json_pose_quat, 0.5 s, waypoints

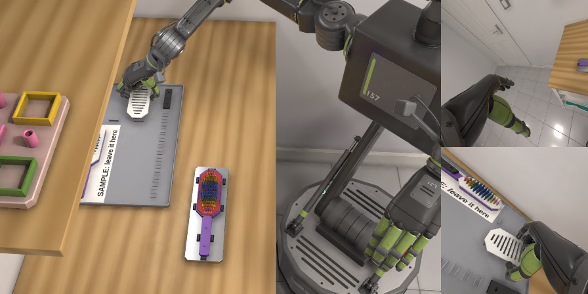R 400 -601 35, 1 0 -100, 67 -75 1, 37, tips 15 11 115, 15 81 114, 6 44 65, -10 41 58, -21 40 53. L 463 199 352, 0 0 -100, -100 0 0, 96, tips 15 12 123, 21 -106 124, 4 -106 125, -13 -107 122, -28 -104 102. Base. Camera 938 279 1087, -43 -44 -79, -70 71 -1
{"right": {"position": [0.400, -0.601, 0.035], "rotation": [0.003, 0.934, 0.356, 0.004], "gripper": 0.037, "thumb": [0.015, 0.011, 0.115], "index": [0.015, 0.081, 0.114], "middle": [0.006, 0.044, 0.065], "ring": [-0.010, 0.041, 0.058], "little": [-0.021, 0.040, 0.053]}, "left": {"position": [0.463, 0.199, 0.352], "rotation": [0.001, 0.707, -0.707, -0.001], "gripper": 0.096, "thumb": [0.015, 0.012, 0.123], "index": [0.021, -0.106, 0.124], "middle": [0.004, -0.106, 0.125], "ring": [-0.013, -0.107, 0.122], "little": [-0.028, -0.104, 0.102]}, "base": [0.000, 0.000, 0.000]}

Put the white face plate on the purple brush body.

{"right": {"position": [0.427, -0.504, 0.079], "rotation": [0.003, 0.934, 0.357, 0.004], "gripper": 0.022, "thumb": [0.015, 0.020, 0.114], "index": [0.016, 0.073, 0.112], "middle": [0.006, 0.045, 0.062], "ring": [-0.010, 0.042, 0.057], "little": [-0.021, 0.041, 0.051]}, "left": {"position": [0.463, 0.200, 0.352], "rotation": [0.001, 0.707, -0.707, 0.000]}}
